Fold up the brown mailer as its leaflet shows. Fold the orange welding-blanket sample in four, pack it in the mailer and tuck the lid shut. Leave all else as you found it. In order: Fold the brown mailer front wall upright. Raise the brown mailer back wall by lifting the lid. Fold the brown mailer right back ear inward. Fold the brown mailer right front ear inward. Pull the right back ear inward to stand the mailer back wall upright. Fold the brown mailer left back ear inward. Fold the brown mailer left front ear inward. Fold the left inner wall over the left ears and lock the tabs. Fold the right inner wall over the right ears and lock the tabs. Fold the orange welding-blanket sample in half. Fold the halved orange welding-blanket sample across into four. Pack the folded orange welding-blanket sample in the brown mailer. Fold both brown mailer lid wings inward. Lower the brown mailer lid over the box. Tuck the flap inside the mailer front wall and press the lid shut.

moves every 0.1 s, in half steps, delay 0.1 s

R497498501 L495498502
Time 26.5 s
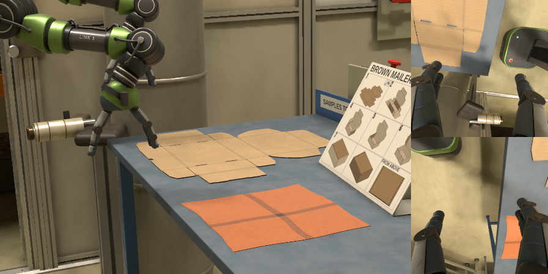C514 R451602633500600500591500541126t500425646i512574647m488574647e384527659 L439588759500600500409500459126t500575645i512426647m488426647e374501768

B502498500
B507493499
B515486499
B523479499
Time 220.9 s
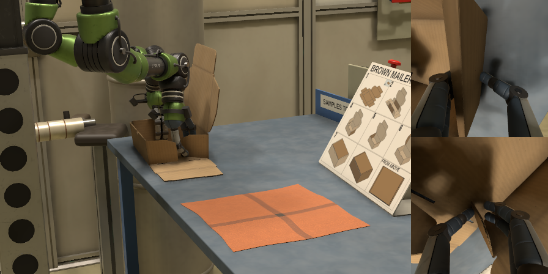C514 R483626715524593526533467588018t500481645i512516646m488517647e441547640 L461629762509595470474531592006t500508641i512485646m488485645e383546732

R496446495508494498500m500503500
R497446501514490496500
R498448508518486496500t500499500i500501500m500502500
R498452512520484497500m500501500
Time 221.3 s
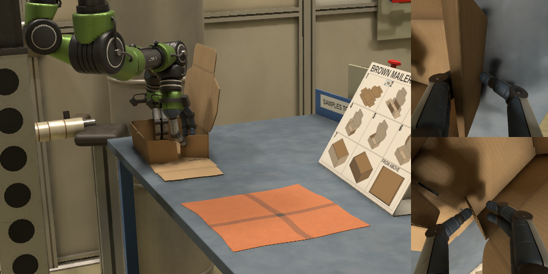C514 R483617715524592532529462588025t500478646i512520647m488520647e439547635 L460629762509595470474531592006t500508641i512485646m488485645e383546732

R497456519523482496500
R495462525523482496500
R494470531520480497500
R492478539517478498500t500501500
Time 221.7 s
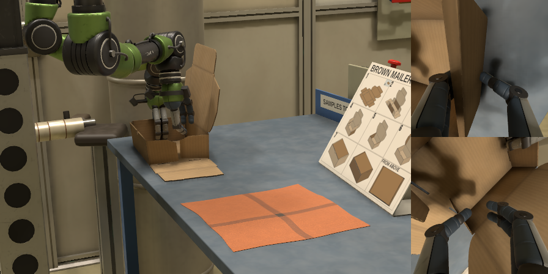C514 R482610719521586546519450584027t500477646i512521647m488521647e437547630 L461629762509595470474531592006t500508641i512485646m488485645e383546732

R490484543515476497500
R490486547515476497500 Lt500488495i500517492
R490488547515476497500
R491488550515476497500
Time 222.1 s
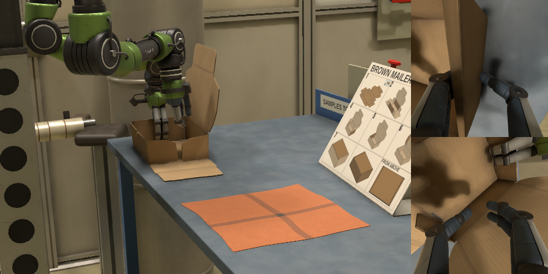C514 R481607725516582555508443582026t500478646i512521647m488521647e437547631 L461629762509595470474531592006t500508641i512485646m488485645e383546732

R489488549515476497500
R489488549515476497500
R490488543514478499500
R493490533512482500500
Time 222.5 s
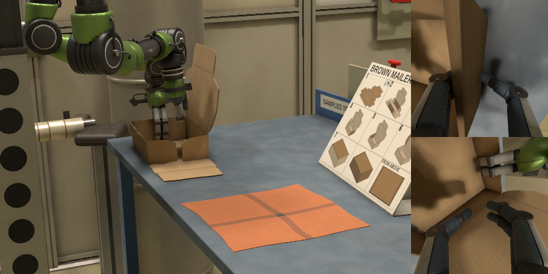C514 R479605735508576564496436577026t500478646i512521647m488521647e438547634 L461629762509595471474531592006t500508641i512485646m488485645e383546732

R497492521507490499500
R497496510
R498498504503498499500
hold
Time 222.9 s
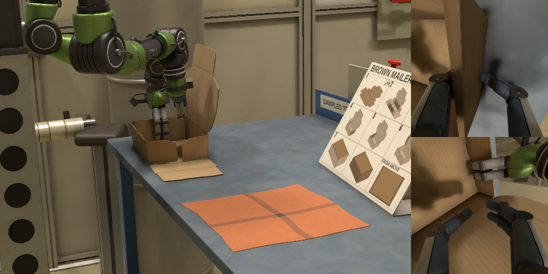C514 R479604740503573569489432573026t500478646i512521647m488521647e439547636 L461630762509595471474531592006t500508641i512485646m488485645e383546732

hold
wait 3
Rt500511501i500498502m500498502
Rt500527501i500497506m500497506
Rt500546494i500491508m500491507
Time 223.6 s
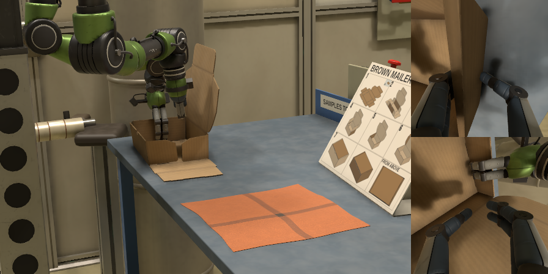C514 R479604740503572569489431572024t500480646i512521647m488521647e439547635 L461629762509595471474531592006t500508641i512485646m488485645e383546732

Rt500553483i500489506m500488506
Ri500490503m500490503
hold
Rt500517489i500496500m500496500
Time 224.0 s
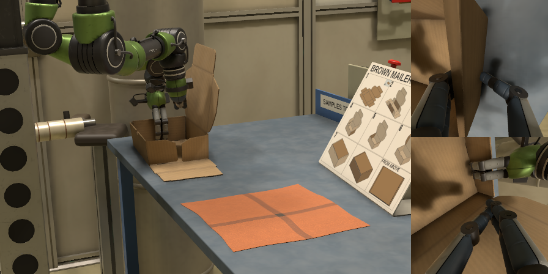C514 R479604740503572569489432572000t500520644i512521657m488521657e439547635 L461629762509595471474531592006t500508641i512485646m488485645e383546732

Rt500512492i500487495m500487495
Rt500500497i500483485m500483484
Rt500488501i500483466m500481466
Rt500480501i500491457m500491457
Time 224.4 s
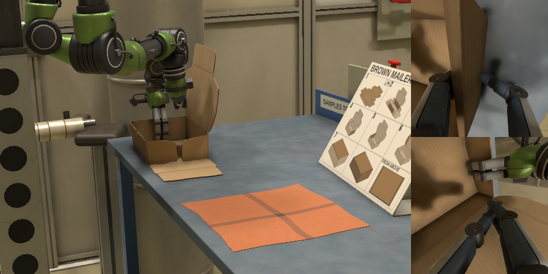C514 R479604740503572569489431572000t500521643i512520655m488520655e439547635 L461629762509595471474531592006t500508641i512485646m488485645e383546732

Ri500496466m500496464
Ri500501480m500503478
Rt500482510i500501486m500501489
Rt500481512m500501492
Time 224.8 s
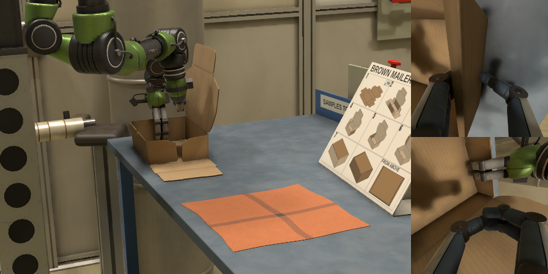C514 R479604740503572569489431572000t500524629i512513622m488513621e439547635 L461629762509595471474531592006t500508641i512485646m488485645e383546732

R497498501i500500490m500501493
R495500509499502502500t500479514 Lt500489495i500518492m500518491
R494500519501504503500t500478516i500500491
R491500534502506505500m500501495
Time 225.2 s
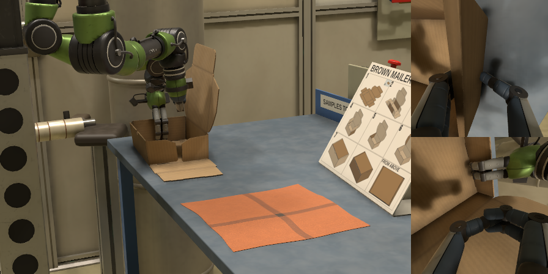C514 R479604740503572569489432572000t500525625i512514618m488514618e439547636 L461629762509595471474531592006t500508641i512485646m488485645e383546732

R489500544502506508500t500477517
R487500552503508511500i500501492m500502495
R487502552503508511500
R487504552503508511500t500476517
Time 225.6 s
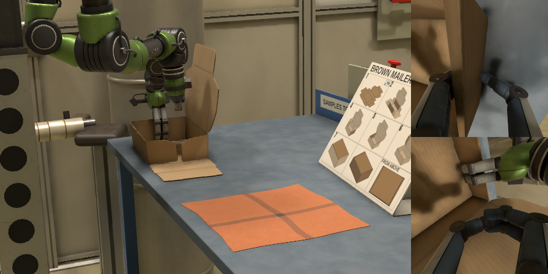C514 R477604747503572570495430572000t500525625i512514618m488514618e442547641 L461630762509595471474531592006t500508641i512485646m488485645e383546732

R490506552i500501492m500502495
R490510552502502505500t500477518
R491514550t500471521
R493512542i500501492
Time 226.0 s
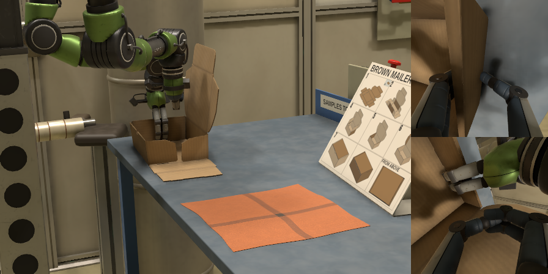C514 R475605757502571570501430571000t500525624i512515617m488514617e444546649 L461629762509595471474531592006t500508641i512485646m488485645e383546732

R495508529
R498504517
R499500506m500502495
hold
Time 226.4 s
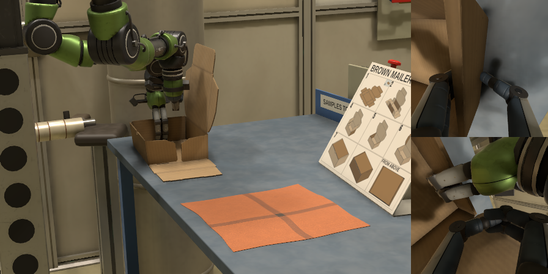C514 R474607763501571571502429571000t500525624i512515617m488514617e446545655 L460630762509595471474531592006t500508641i512485646m488485645e383546732

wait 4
R499498497i500501491
hold
Rm500502494
hold
hold
R501498485503498499500
